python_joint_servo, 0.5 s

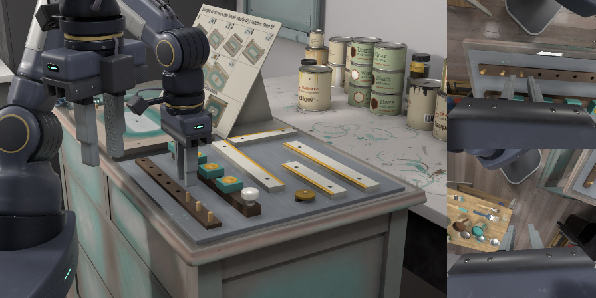R joints -12 2 13 91 -19 96 55, 353 -184 237, -1 0 -100, 50 86 0, 26. L joints 1 14 22 112 -27 65 70, 377 154 65, 0 0 -100, -58 81 0, 24. Torso joints 572. Base. Camera 587 -814 480, -14 93 -35, 99 14 -1
right.servo_j([-0.211, 0.032, 0.231, 1.597, -0.324, 1.668, 0.963])
right.gripper.move(0.026)
left.servo_j([0.013, 0.249, 0.387, 1.955, -0.469, 1.133, 1.228])
left.gripper.move(0.024)
torso.move(0.572)
base.move(0.000, 0.000, 0.000)

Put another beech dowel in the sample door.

left.servo_j([0.019, 0.291, 0.364, 2.003, -0.508, 1.048, 1.254])
